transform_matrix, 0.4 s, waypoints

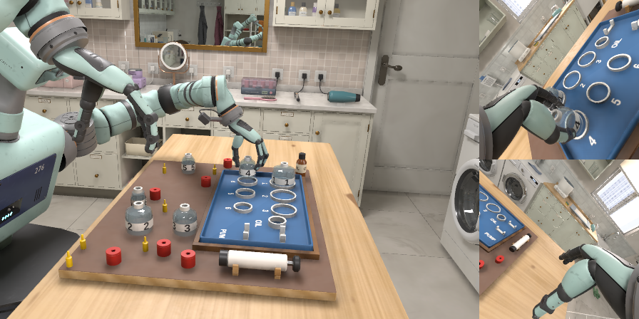R 513 -256 276, 0 0 -100, 100 0 0, 81, tips 13 -10 103, 18 89 104, 3 90 105. L 613 237 78, 0 0 -100, -100 9 0, 36, tips 12 -13 104, 18 -62 105, 4 -63 105. Base. Camera 751 -708 425, -16 93 -33, 98 18 4
right matrix: 0.001 1.000 -0.001 0.513 1.000 -0.001 0.001 -0.256 0.001 -0.001 -1.000 0.276; gripper: 0.081; thumb: 0.013 -0.010 0.103; index: 0.018 0.089 0.104; middle: 0.003 0.090 0.105
left matrix: -0.095 -0.996 -0.002 0.613 -0.996 0.095 -0.001 0.237 0.001 0.001 -1.000 0.078; gripper: 0.036; thumb: 0.012 -0.013 0.104; index: 0.018 -0.062 0.105; middle: 0.004 -0.063 0.105
base: 0.000 0.000 0.000

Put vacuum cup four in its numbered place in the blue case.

right matrix: 0.001 1.000 -0.001 0.513 1.000 -0.001 0.000 -0.256 0.000 -0.001 -1.000 0.276
left matrix: -0.095 -0.996 -0.005 0.614 -0.994 0.095 -0.048 0.237 0.048 0.000 -0.999 0.066; gripper: 0.022; thumb: 0.013 -0.026 0.103; index: 0.018 -0.054 0.104; middle: 0.004 -0.059 0.104
